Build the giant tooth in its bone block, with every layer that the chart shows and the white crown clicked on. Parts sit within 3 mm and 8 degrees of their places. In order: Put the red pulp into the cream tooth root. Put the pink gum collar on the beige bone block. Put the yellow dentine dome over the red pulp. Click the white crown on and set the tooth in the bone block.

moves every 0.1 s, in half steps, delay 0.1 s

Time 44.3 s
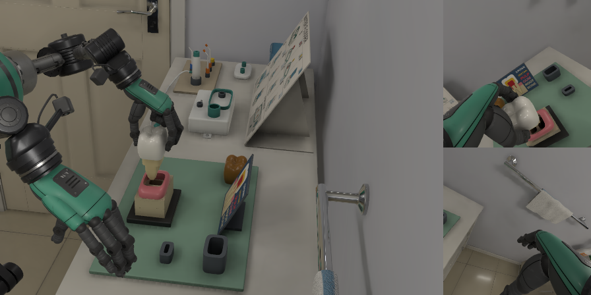C531 R459636403500600500594500465096t515488623i521606624m504606625r487607622l472604602e382624356 L471655508499600492401500512052t515488624i523421625m507421626r490457556l478458551e410640586

L499514502498498499500
L501528503496498499500
L501542503496498499500
L502544501
L498542499
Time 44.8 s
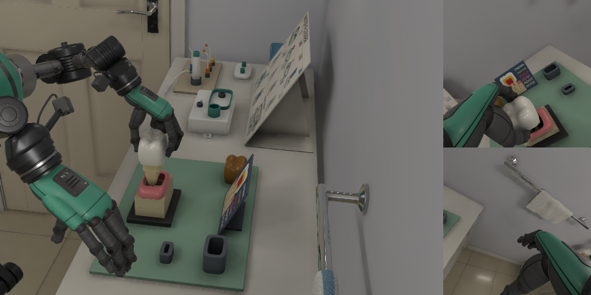C531 R459636404500600500594500465096t515488623i521606624m504606625r487607622l472604602e382624356 L471661509499599490401500510052t515488624i523421625m507421626r490457556l478458551e408649585

L498532499
L498522499
L500518500
L499520502
L499524502500502500500
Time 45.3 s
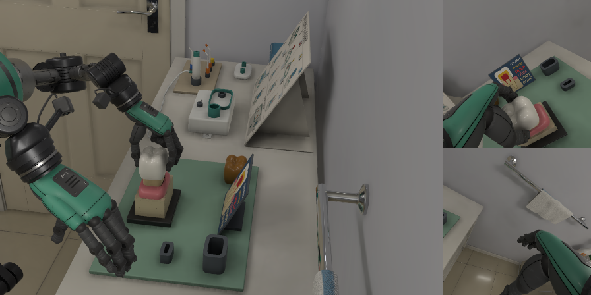C531 R459636404500600500594500465096t515488623i521606624m504606625r487607622l472604602e382624356 L471670509499599490401500510052t515488624i523421625m507421626r490457556l478458551e405654584

L499520502
L500514500
hold
hold
hold
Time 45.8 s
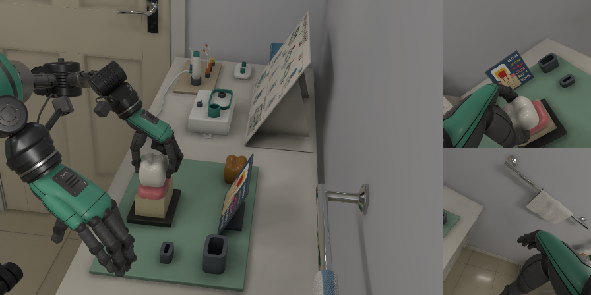C531 R459636404500600500594500465096t515488623i521606624m504606625r487607622l472604602e382624356 L471673509499599490401501511052t515488624i523422625m507421626r490457556l478458551e404657584

L499502502t502475496i499512498m499512497
Lt501491499i500504499m500504499
Lt500501500i500499500m500499500
L498502499t500501500i500499500m500499500
Lt500502500i500499500m500498500
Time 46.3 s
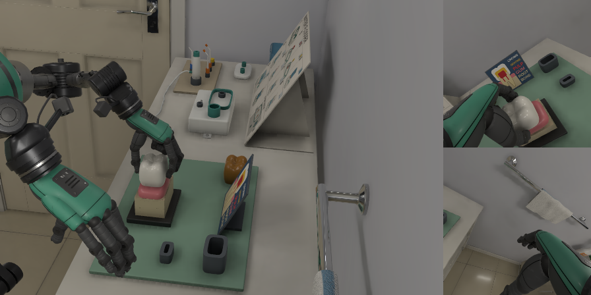C531 R459636404500600500594500465096t515488623i521606624m504606625r487607622l472604602e382624356 L471673509499599490401501511057t515490624i524419625m507419626r490457556l478458551e403657584

Lt500502500i500498500m500498500
Lt500505500i500495500m500495500r500501501l500501501
L500500500t500504500i500494500r500500504l500500503
Lt500501500i500497500m499497500r500501506l500501504
Lr500504507l502503504
L500496500t500502500i500497500m499496500r500502506l501502505
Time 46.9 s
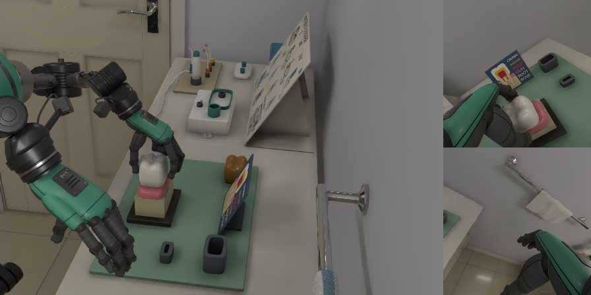C531 R459636404500600500594500465096t515488623i521606624m504606625r487607622l472604602e382624356 L471673509499599490401500511065t515494624i524414625m507414626r490459562l478460555e403657584

L500476500t500507500i500492500m500492500r500502505
L501450503r500500502l500499503
L496424517r500500501l501500502
L491412535
L484418559
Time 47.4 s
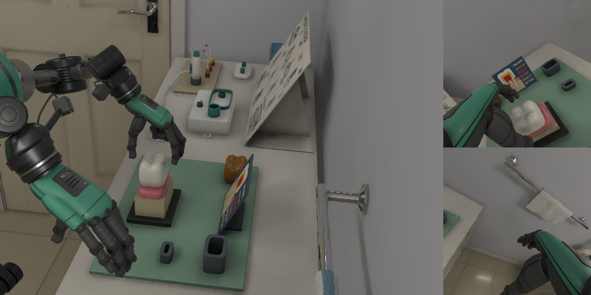C531 R459636403500600500594500465096t515488623i521606624m504606625r487607622l472604602e382624356 L470657514500599490401501511079t515500624i524406625m506407626r490460566l479461560e406653584

L480434576
L481450574
L485458562e488514499
L491468542e490496508
L493478524e491488511
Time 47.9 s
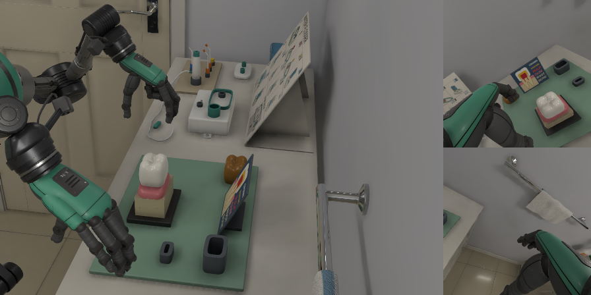C531 R459636404500600500594500465096t515488623i521606624m504606625r487607622l472604602e382624356 L465647529500599489401501511079t515501624i524406625m506407626r490460566l479461560e404659583

L496490509
hold
L500500500
hold
hold
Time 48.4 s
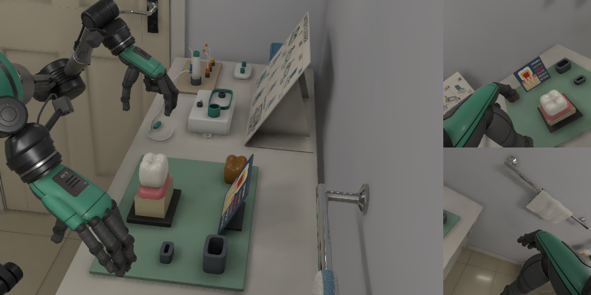C531 R459636404500600500594500465096t515488623i521606624m504606625r487607622l472604602e382624356 L465645530499599489401500511079t515501624i524406625m506407626r490460566l479461560e403658584

hold
hold
hold
hold
hold
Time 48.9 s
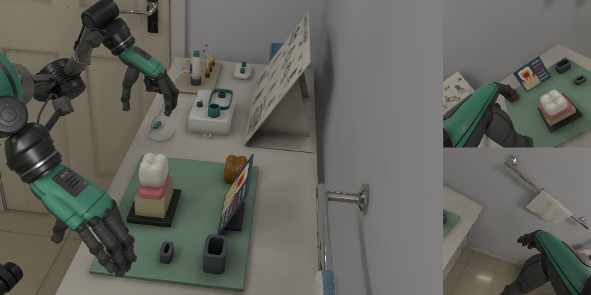C531 R459636404500600500594500465096t515488623i521606624m504606625r487607622l472604602e382624356 L465645530499599490401500511079t515501624i524406625m506407626r490460566l479461560e403658584

done
